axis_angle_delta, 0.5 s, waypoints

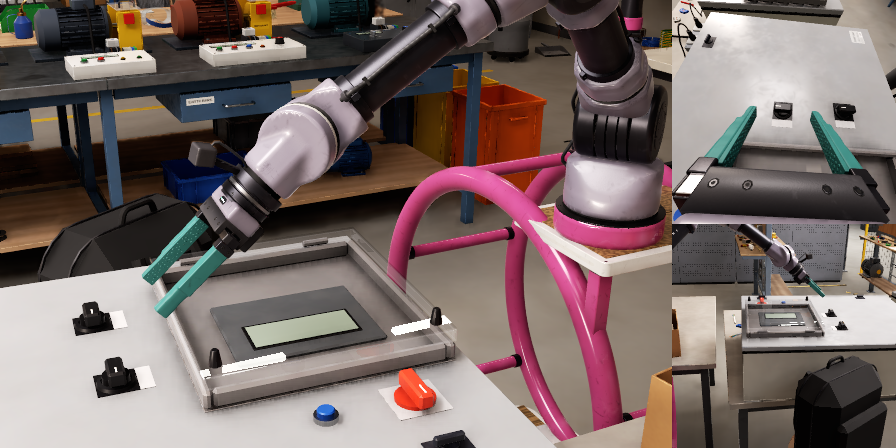R 364 -890 1116, -5 -74 -67, -100 7 0, 80. Camera 1305 -1081 1583, -85 38 -38, 41 91 0

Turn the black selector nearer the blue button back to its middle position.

position: 0.1 0.7 0.8; rotation: 0.90 0.35 -0.26 0.2
